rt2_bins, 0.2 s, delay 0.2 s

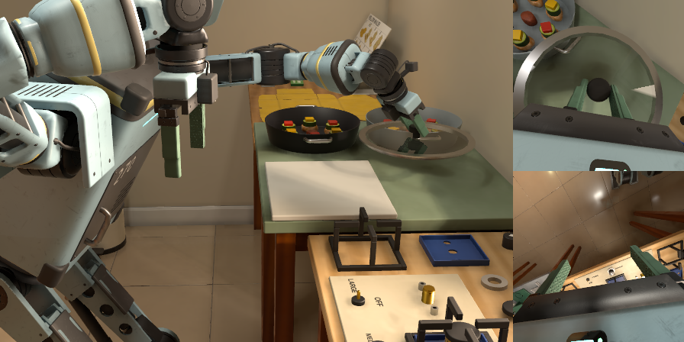R 339 -365 311, 0 0 -100, 0 100 0, 110. L 695 417 122, 49 38 -79, 61 -79 0, 39. Base. Camera 605 -1213 629, -18 91 -36, 98 19 0

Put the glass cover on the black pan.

0 128 128 128 128 128 128 0 97 152 128 128 128 128 193 128 128 128
